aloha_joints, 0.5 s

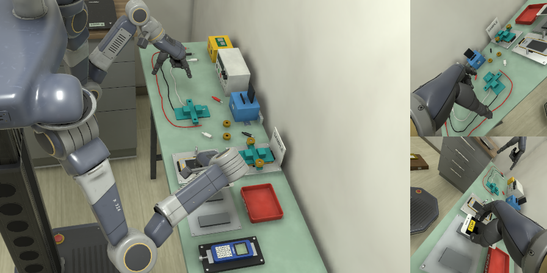R joints 53 43 -75 92 77 -85 -64, 418 -122 943, 0 2 -100, -6 100 2, 39, tips 15 19 124, 23 72 125, 6 75 125, -10 43 56, -22 41 52. L joints 51 13 -27 125 29 -104 -24, 394 271 1022, 0 0 -100, -97 26 0, 72, tips 15 12 123, 15 -105 124, 6 -43 75, -10 -40 66, -21 -39 59. Torso joints 675. Base. Camera 154 -872 1957, 22 66 -72, 97 -22 9
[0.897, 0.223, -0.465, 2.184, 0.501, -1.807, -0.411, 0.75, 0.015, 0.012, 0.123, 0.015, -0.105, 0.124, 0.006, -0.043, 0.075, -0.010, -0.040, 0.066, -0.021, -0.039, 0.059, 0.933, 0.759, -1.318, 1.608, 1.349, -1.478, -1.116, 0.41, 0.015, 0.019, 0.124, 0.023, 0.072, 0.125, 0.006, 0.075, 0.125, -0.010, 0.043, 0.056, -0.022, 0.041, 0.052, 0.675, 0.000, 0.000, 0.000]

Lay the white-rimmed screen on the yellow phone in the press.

[0.898, 0.222, -0.464, 2.186, 0.501, -1.808, -0.411, 0.75, 0.015, 0.012, 0.123, 0.015, -0.106, 0.124, 0.006, -0.043, 0.074, -0.010, -0.040, 0.066, -0.021, -0.039, 0.059, 0.994, 0.682, -1.338, 1.701, 1.208, -1.399, -0.901, 0.25, 0.016, 0.032, 0.122, 0.023, 0.068, 0.124, 0.006, 0.068, 0.123, -0.010, 0.043, 0.056, -0.022, 0.041, 0.052, 0.675, 0.000, 0.000, 0.000]
